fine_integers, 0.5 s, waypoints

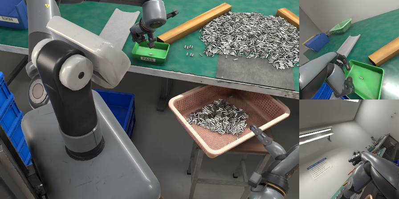R 487 -97 965, 45 89 5, 84 -44 33, 96, tips 17 -13 122, 29 106 124, 6 107 125, -18 107 121. L 475 510 818, 14 -1 -99, 14 -99 3, 9, tips 17 -28 107, 26 -64 109, 6 -44 75, -13 -40 67. Camera -5 -308 1521, 35 58 -73, 85 -52 0
48738,-9654,96479,-13963,-12257,-18083,9600,1683,-1268,12194,2905,10594,12350,560,10698,12462,-1797,10677,12109,47542,51000,81767,31085,2199,2157,929,1750,-2820,10740,2554,-6427,10860,560,-4370,7493,-1312,-4033,6653

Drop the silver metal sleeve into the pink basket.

48764,-9690,96445,-13970,-12248,-18077,9600,1682,-1267,12194,2905,10594,12350,560,10697,12462,-1797,10676,12109,49519,51163,76651,31042,2086,2284,952,1757,-2802,10746,2546,-6443,10868,560,-4361,7493,-1314,-4040,6651
